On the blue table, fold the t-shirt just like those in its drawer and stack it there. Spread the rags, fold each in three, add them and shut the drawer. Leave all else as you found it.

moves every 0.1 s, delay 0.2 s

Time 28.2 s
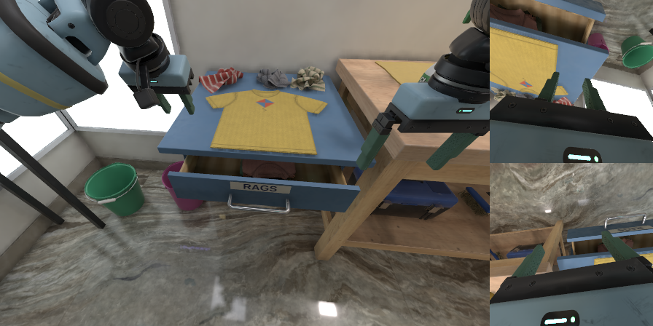C544 R571559309500600500400500500110e632527268 L469557353505590543400501509045e409540290 E500545

R500481500e496493503 L500481500e507490500
R500483500501500500500e497492502 L500483501e506490499
R500480500e496492503 L500480501e507488499
R500479500500500500500e495490503 L500478500e508487499
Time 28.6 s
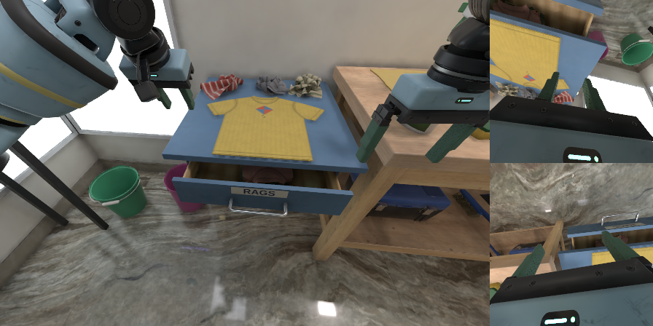C544 R571557311500600500400500500110e630532272 L469556356504590543400501509045e412544292 E500545

R500478500e495487503 L500478500e509488500
R500481501e496485501 L500482500e510492500
R500487501e499484498 L500488500e508495499
R500495500499500500500 L500496501e506501499
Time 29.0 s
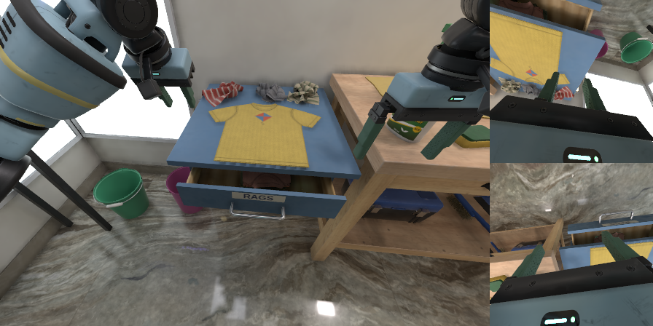C544 R571558313500600500400500500110e629537276 L469556358505590543400501509045e416548295 E500545

R500500500 L500501501e506504501
L500502500499500500500
hold
hold
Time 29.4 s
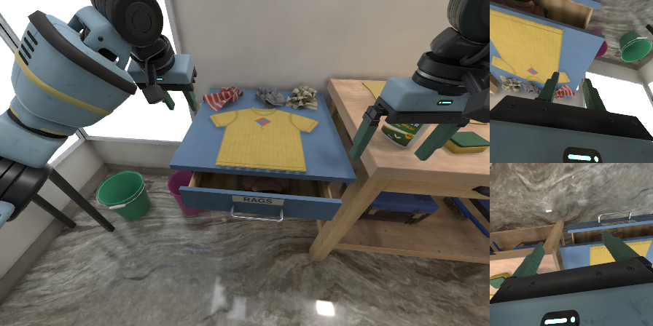C544 R571561315500600499400500500110e629539276 L469559360504590543400501509045e418554296 E500545

hold
L500499500 B502502498
B505506494
B508510488
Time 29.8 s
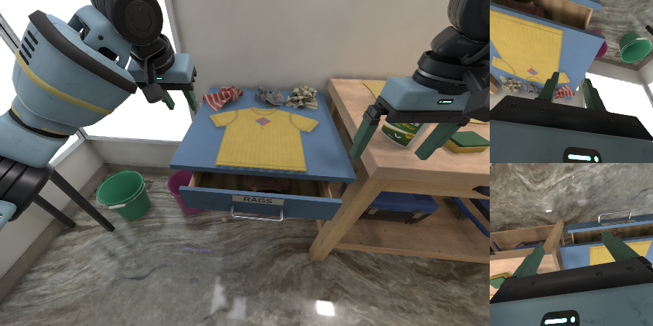C544 R571560315500600500400500500110e629539277 L469559360505591542400501509045e418554296 E500545

B512515483
B516519479
B519523475
B522526471
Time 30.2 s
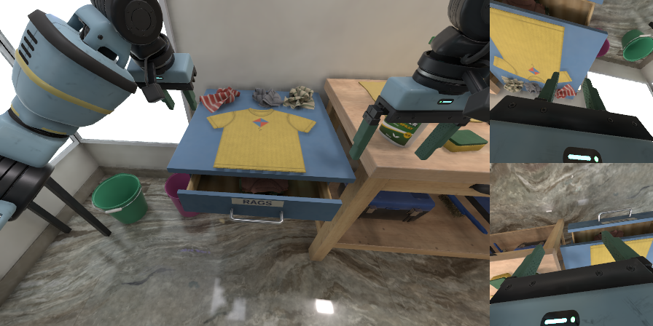C544 R571560315500600500400500500110e628539277 L469559360504591542400501509045e417554298 E500545

B524529467
B527531464
B529534462
B530535461
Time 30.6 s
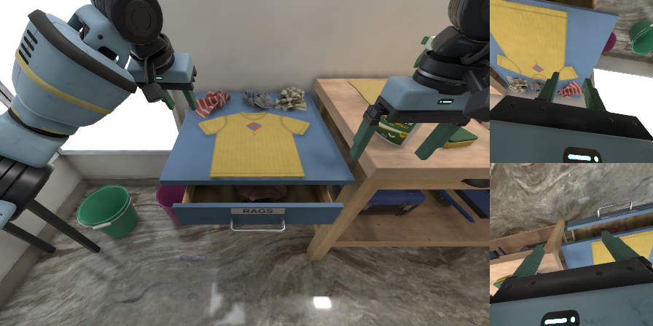C544 R571560315500600500400500500110e628539276 L469559360505591542400501509045e418554299 E500545

B531536459
B531537458
B531537458
B531536459
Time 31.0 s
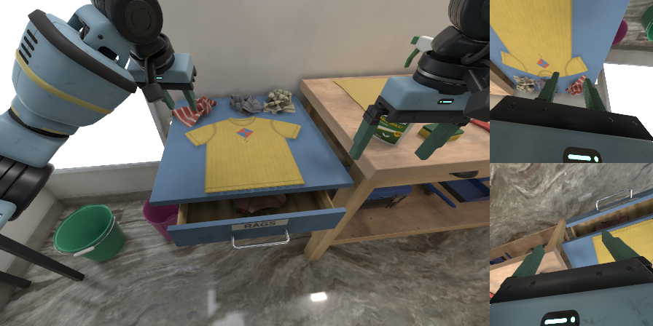C544 R571560315500600500400500500110e628538276 L469559360505591542400501509045e418554299 E500545

B531535460
B529534461
B527532464
B525530467
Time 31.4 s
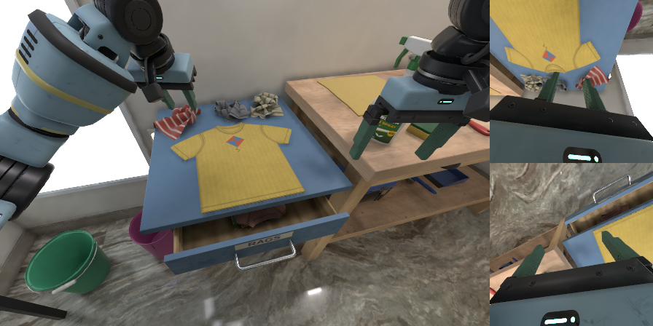C544 R571560315500600500400500500110e628538276 L469559360505591542400501509045e418553299 E500545

B523527470
B520523473
B516519478
B512516483
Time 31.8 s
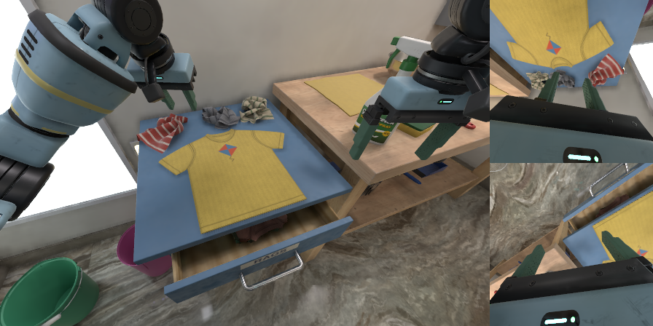C544 R571560315500600500400500500110e629538276 L469559360505591542400501509045e418553297 E500545

B509511488
B506507492
hold
hold
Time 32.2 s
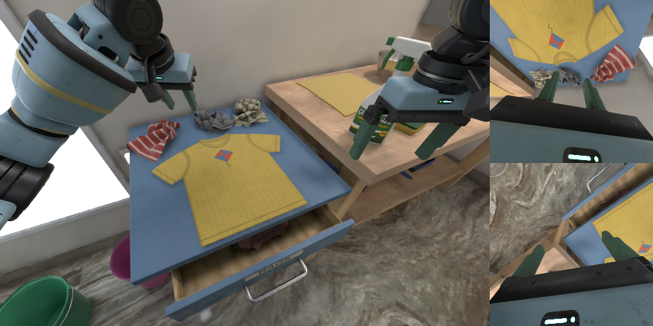C544 R571560315500600500400500500110e629538276 L469559360505591542400501509045e418553296 E500545

hold
hold
hold
hold
